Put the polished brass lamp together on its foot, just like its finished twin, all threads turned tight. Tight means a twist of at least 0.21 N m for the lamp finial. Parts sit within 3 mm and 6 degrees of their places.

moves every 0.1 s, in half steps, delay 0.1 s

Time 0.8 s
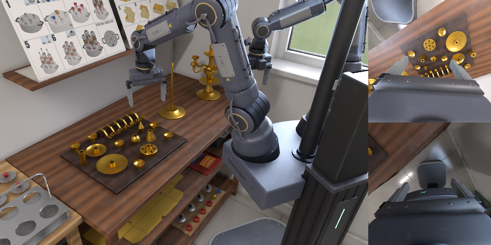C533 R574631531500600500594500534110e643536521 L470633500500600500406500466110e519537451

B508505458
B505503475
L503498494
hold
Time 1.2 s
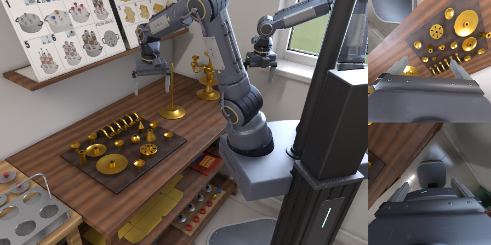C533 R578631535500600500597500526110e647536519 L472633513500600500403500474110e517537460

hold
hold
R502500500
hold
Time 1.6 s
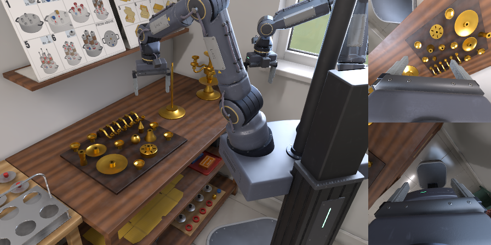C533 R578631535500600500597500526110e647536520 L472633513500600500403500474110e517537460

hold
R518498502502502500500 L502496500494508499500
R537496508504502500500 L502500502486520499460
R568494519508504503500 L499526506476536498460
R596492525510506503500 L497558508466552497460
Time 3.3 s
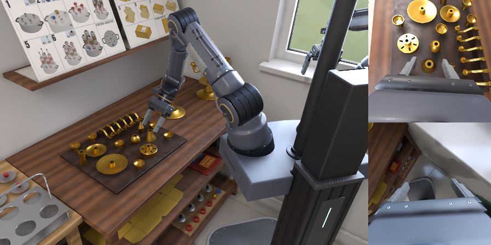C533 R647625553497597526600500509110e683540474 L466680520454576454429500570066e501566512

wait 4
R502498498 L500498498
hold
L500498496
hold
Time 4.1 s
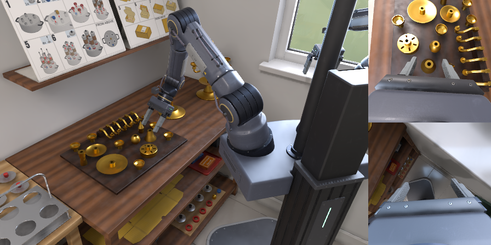C533 R647625554498597526600500509110e683540474 L466680520455576454429500570066e501566511

hold
hold
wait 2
L502512500
L502530500
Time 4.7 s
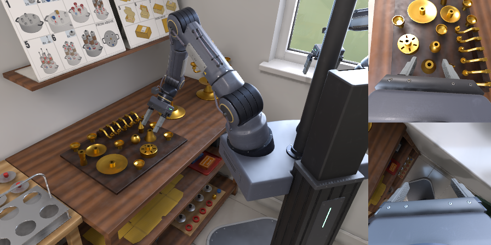C533 R647625554498597526600500509110e683540474 L466680520455576454429500570066e501566511

L500546500
L500554502500500498500
L500546500
L502532498
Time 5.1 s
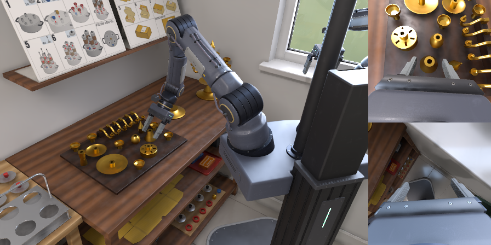C533 R647625554498597526600500509110e683540474 L466691520455577454429501570066e499574517

L502514498
hold
L500500498
L500500498500500500460
L500500498500500500460
L500500498500500500460
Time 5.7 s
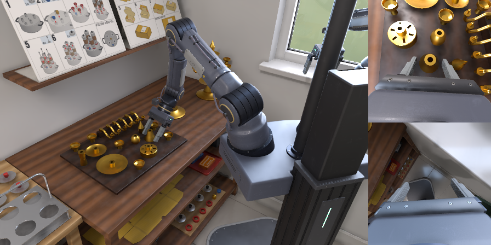C533 R647625554498597526600500509110e683540474 L466693520455577454429500570066e499576518

hold
L500500498500500500460
L500500498500500500460
L500500498500500500490
L500500498500500500490
L500500498500500500490
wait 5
L500490500
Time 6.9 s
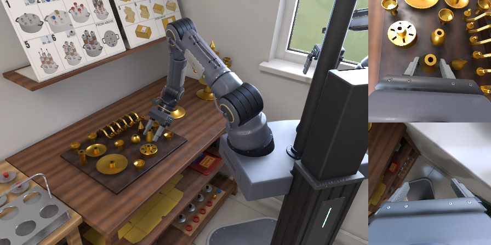C533 R647625554498597526600500509110e683540474 L466693520455577454429500570053e499576518

L502476504500504500500
L508456519500518500500
L519440536500534500500
L527420551500548500500e533436471
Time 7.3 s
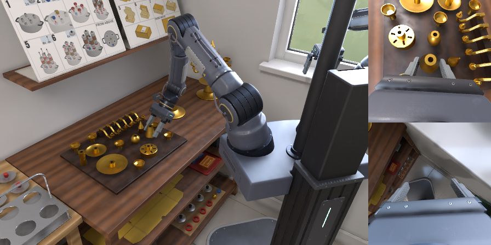C533 R647625554498597526600500509110e683540474 L467687523451577459435500576053e501572517

L532402563500558502500e536426457
L536394568500564502500
L536398566500562500500
L536396568500562500500
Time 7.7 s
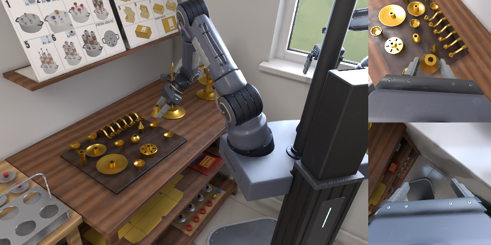C533 R647625554498597526600500509110e683540474 L474667537438577483474500597053e508557508

L536398564500560500500
L540396566500564500500
L540398566500564502500
L541400570502564502500
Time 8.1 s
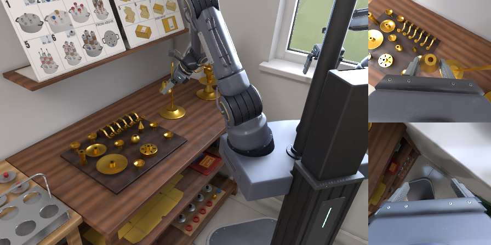C533 R647625554498597526600500509110e683540474 L482645551438577513521501598053e514544492

L543404573502566500500
L545412571500568500500
L548424569500568502500
L537456552502552502500
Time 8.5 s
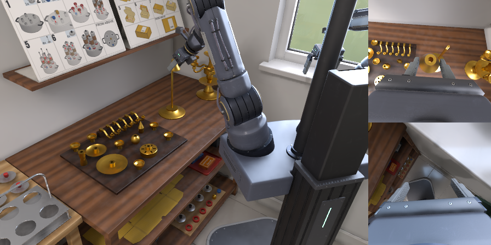C533 R647625554498597526600500509110e683540474 L493625569453577544569500572053e516539476

L527482535502536500500
L513498513500516500500
L504498502
hold
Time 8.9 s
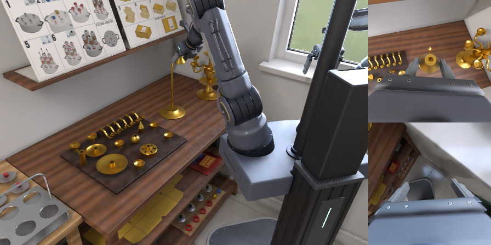C533 R647625554498597526600500509110e683540474 L497623574461577551580500560053e516539476

hold
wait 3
L491498509
L482500524
L468504541
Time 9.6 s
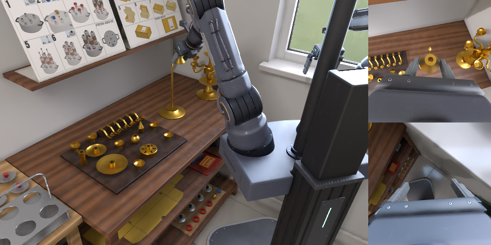C533 R647625554498597526600500509110e683540474 L495623575461576551580500560053e515539478

L459508548
L468516537
L486522519
L495526506
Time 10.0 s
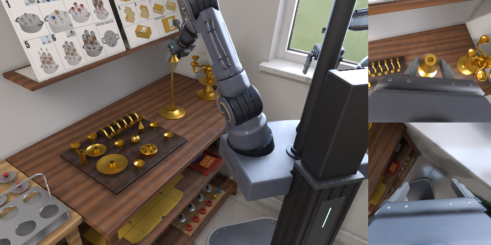C533 R647625554498597526600500509110e683540474 L488627584461577551580500560053e512543487

L500526498
L502526496
L502528498
L502538498
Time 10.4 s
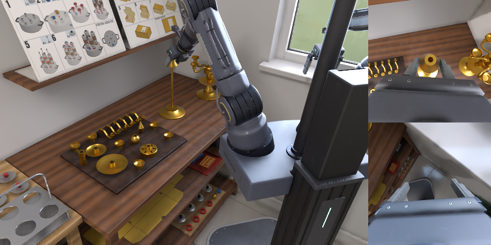C533 R647625554498597526600500509110e683540474 L488632585461576551580500560053e512544489

L500550496
L502566498
L502582498
L500588496e489536555
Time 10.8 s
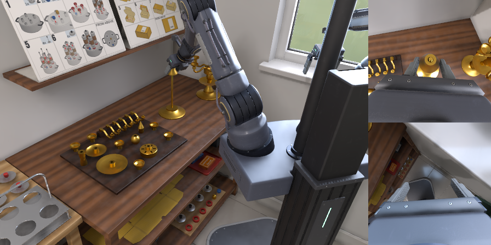C533 R647625554498597526600500509110e683540474 L488646585461576551580500560053e512549499

L500588496e479544552
L500590496
L500590498
L500588498
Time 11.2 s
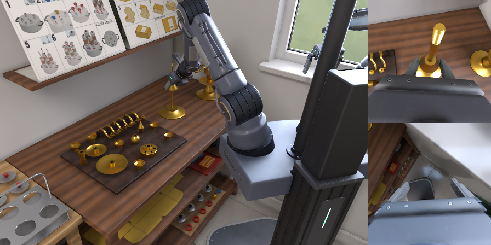C533 R647625554498597526600500509110e683540474 L488666585461577551580501560053e506560510

L500584498
L502572498
L502556498
L502538498
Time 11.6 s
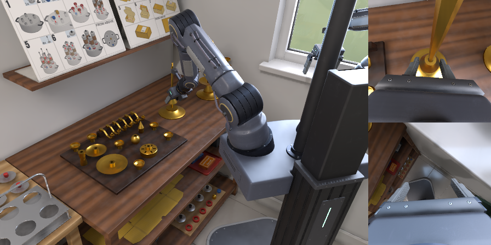C533 R647625554498597526600500509110e683540474 L488683585461577551580501560053e501570516

L500524498
hold
L500498498
hold
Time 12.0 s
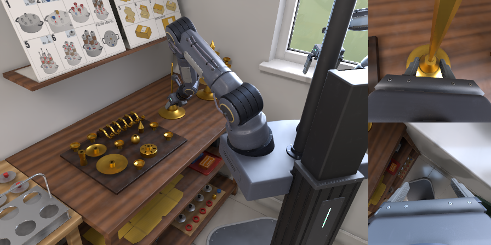C533 R647625554498597526600500509110e683540474 L488689585461576551580500560053e499576518

hold
L500500498500500500511
hold
hold
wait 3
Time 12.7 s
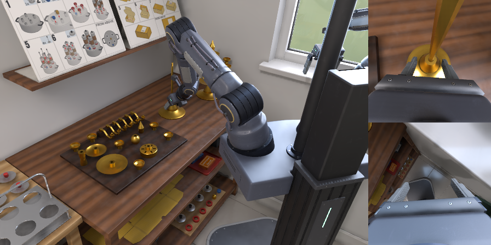C533 R647625554498597526600500509110e683540474 L488689585461576551580500560064e499576518

R500498496
hold
hold
hold
L507486489
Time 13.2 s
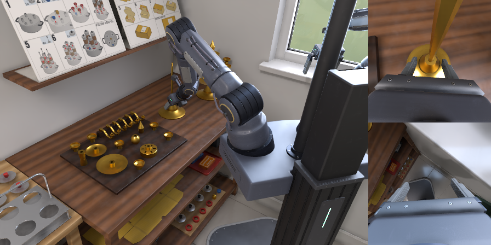C533 R647625553498597526600500509110e683540473 L488689585461576551580500560064e499576518

L514472477
L523462466500498500500
L527462452498496500500
L521466426500488500500
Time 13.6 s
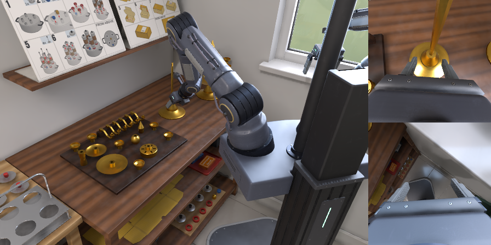C533 R647625553498597526600500509110e683540473 L491683580461577551579500561064e500571515

L510474400500480500472
L487480384500472500500
L466484380500468500500
L449488384500466500500
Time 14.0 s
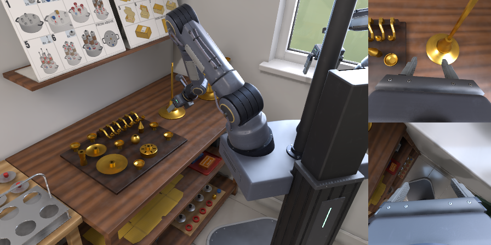C533 R647625553498597526600500509110e683540474 L491678558453577544569500573064e500563507

L439490384500464500500
L432492389498466500500
L428492391498466500500
L426492394500464500500
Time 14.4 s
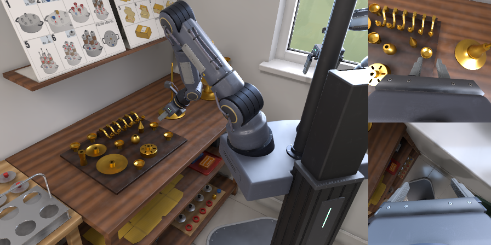C533 R647625553498597526600500509110e683540474 L476676531443577529545500589036e495557492

L424494398500464502500
L424496398500466502500
L422498396500464500500
L424502396500464500500
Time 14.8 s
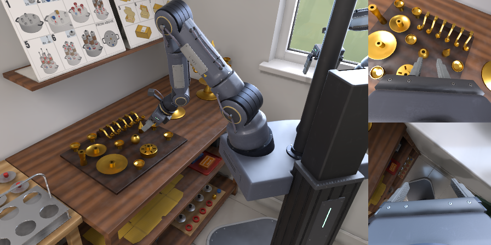C533 R647625553498597526600500509110e683540474 L461675512437576515524500597036e494555484

L424506396500466500500
L426510398500466500500
L427516400500466500500
L435528403500468500500
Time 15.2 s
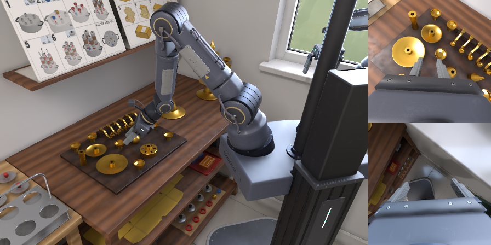C533 R647625553498597526600500509110e683540474 L443678488436577497494500600036e490556475

L442538410500470500500
L462536438500480500500
L479528464500488500500
L494514483
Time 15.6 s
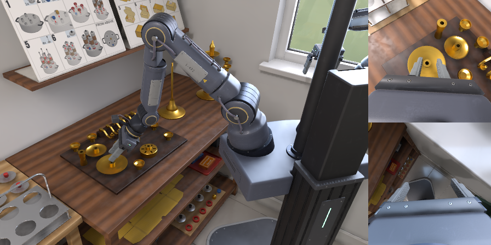C533 R647625553498597526600500509110e683540474 L434685474437577487479500598036e484562473

hold
hold
hold
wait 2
L502498502
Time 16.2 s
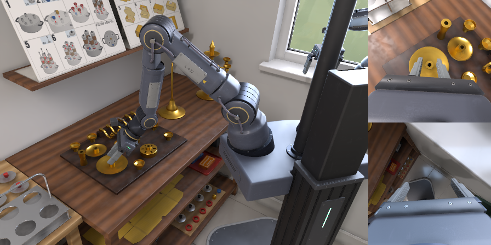C533 R647625553498597526600500509110e683540474 L433686473437577486478500598036e483564473

hold
hold
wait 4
L502510498
L504520498498498502500
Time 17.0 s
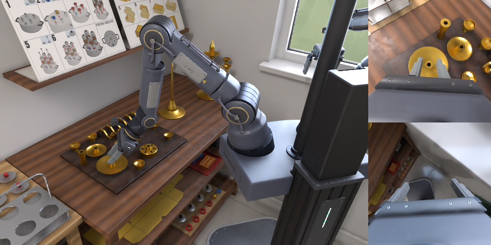C533 R647625553498597526600500509110e683540474 L433686473437577486478500598036e483564473

L502524500
L502520500
L502512498
hold
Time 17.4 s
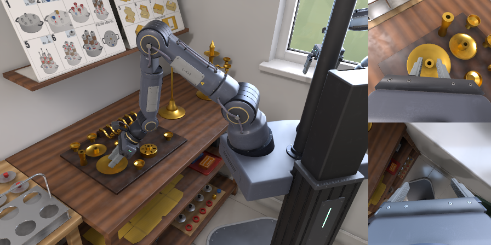C533 R647625553498597526600500509110e683540474 L434691473437576485477501597036e479569475

hold
L500498500502500500464
hold
L502498500500500500500
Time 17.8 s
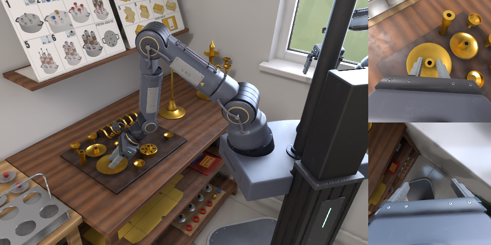C533 R647625553498597526600500509110e683540474 L434691473437576485477500597031e479569474

hold
hold
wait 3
L502486500
L505470507
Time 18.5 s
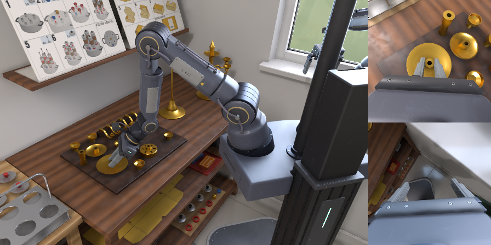C533 R647625553498597526600500509110e683540474 L434691473437576485477500597024e479569474

L514452525
L524440547
L534430568
L540424580500498502500e558446520
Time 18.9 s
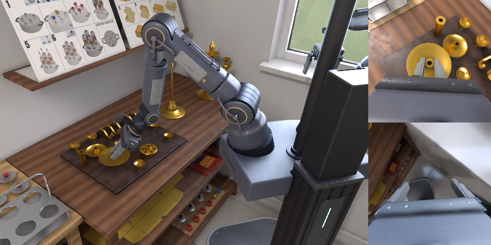C533 R647625553498597526600500509110e683540474 L436683479437577485477500597024e485561477

L544428585e553454513
L544430589e549460509
L544434589500498500500
L545432593
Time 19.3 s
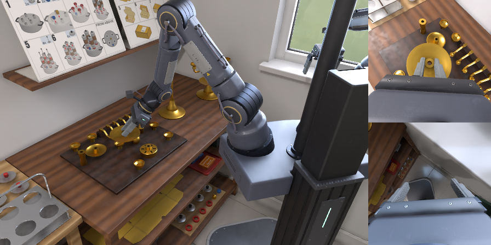C533 R647625553498597526600500509110e683540474 L446666499437576484476500597024e499549480

L545434591
L545434593
L545436591500498502500
L543438591
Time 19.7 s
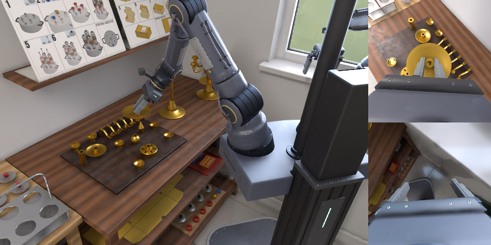C533 R647625553498597526600500509110e683540474 L456652519437576483475501597024e505546483

L545440593502498500500
L545440591502498500500
L545438593
L545442593
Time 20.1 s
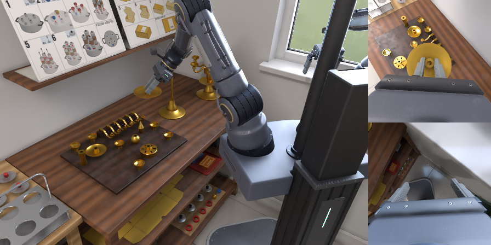C533 R647625553498597526600500509110e683540474 L466640539438576483474501596024e508546490

L547444593500498502500
L547444595
L547448597
L549452597502498500500
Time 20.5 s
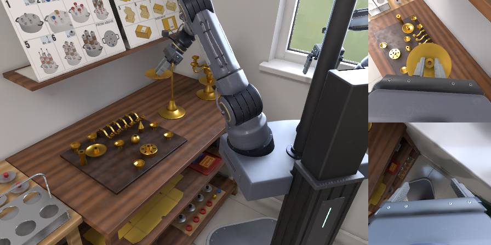C533 R647625554498597526600500509110e683540473 L474629557438576481472501596024e511549499

L547462595e523538573
L544472589e525544573
L532486565500500502500
L520496540
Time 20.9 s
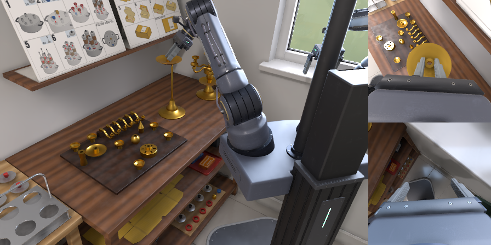C533 R647625554498597526600500509110e683541473 L485622578438576481471501596024e516556514

L508500517
hold
hold
L500496498
